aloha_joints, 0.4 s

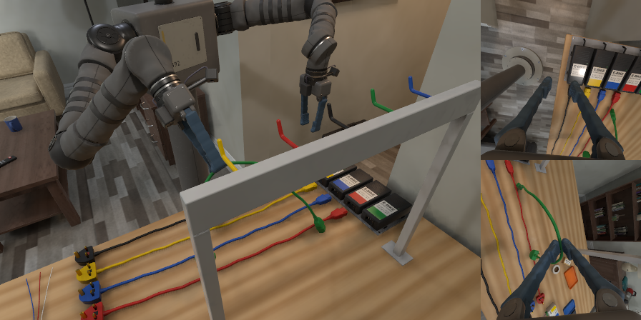R joints 50 44 -22 115 86 -121 0, 630 -317 307, 70 3 -71, 69 -27 67, 5. L joints 100 36 -106 98 126 -95 162, 541 160 156, 0 -1 -100, 96 -28 0, 40. Camera 995 -589 659, -59 54 -60, 70 71 -5
[1.745, 0.623, -1.842, 1.706, 2.192, -1.653, 2.833, 0.32, 0.869, 0.765, -0.384, 2.007, 1.497, -2.109, 0.000, 0.04]

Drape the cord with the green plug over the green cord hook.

[1.746, 0.623, -1.842, 1.707, 2.191, -1.653, 2.835, 0.32, 0.970, 0.622, -0.452, 2.031, 1.278, -2.074, -0.011, 0.00]
